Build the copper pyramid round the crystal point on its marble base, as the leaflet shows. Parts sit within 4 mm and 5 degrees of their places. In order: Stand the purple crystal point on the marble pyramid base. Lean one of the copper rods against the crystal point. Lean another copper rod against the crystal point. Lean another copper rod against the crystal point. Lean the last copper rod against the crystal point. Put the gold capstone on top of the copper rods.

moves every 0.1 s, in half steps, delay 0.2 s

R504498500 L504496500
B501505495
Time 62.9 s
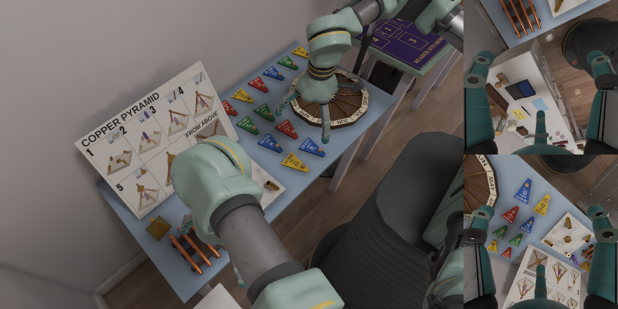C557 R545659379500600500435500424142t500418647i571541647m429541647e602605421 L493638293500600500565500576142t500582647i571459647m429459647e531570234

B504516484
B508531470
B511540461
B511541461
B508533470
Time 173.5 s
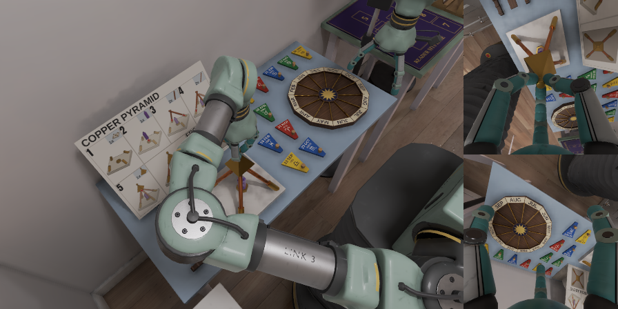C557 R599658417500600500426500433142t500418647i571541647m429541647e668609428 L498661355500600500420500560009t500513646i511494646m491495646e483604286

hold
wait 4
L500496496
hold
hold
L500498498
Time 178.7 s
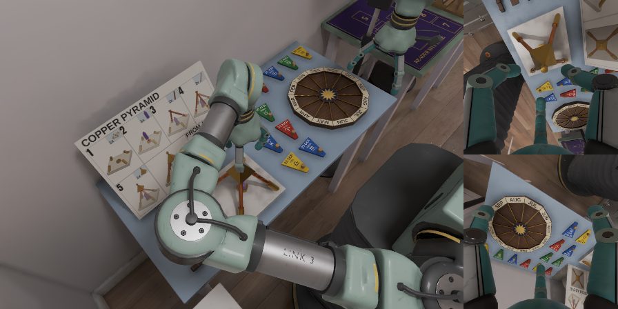C557 R599658417500600500426500433142t500418647i571541647m429541647e668609428 L502657353499600500420499560070t500543646i537479646m463479646e484602285

L559440469
L548454476
L529470484
L515484491
hold
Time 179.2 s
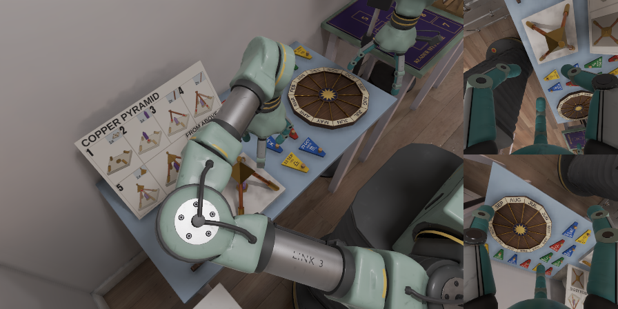C557 R599658417500600500426500433142t500418647i571541647m429541647e668609428 L513645348499600500420499560070t500543646i537479646m463479646e486595284

hold
hold
hold
hold
hold
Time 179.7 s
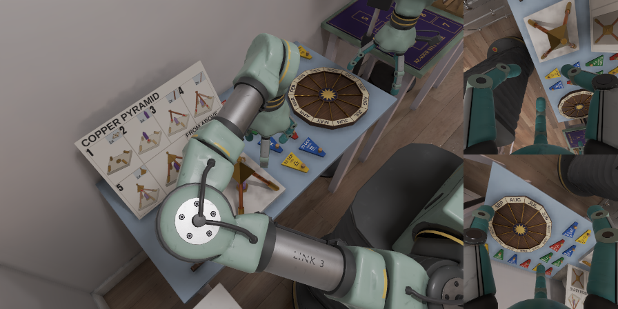C557 R599658417500600500426500433142t500418647i571541647m429541647e668609428 L514645347499600499420500560070t500543646i537479646m463479646e486594283

hold
hold
hold
hold
hold
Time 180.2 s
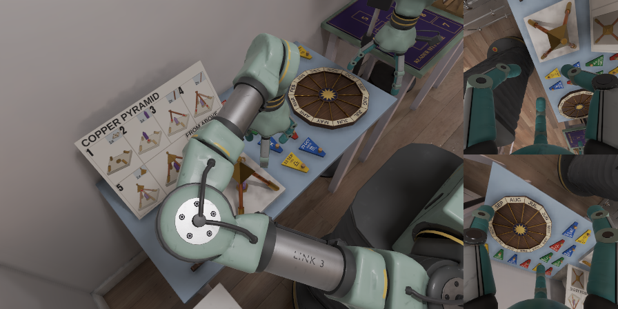C557 R599658417500600500426500433142t500418647i571541647m429541647e668609428 L514645347499600499420500560070t500543646i537479646m463479646e486594283

done
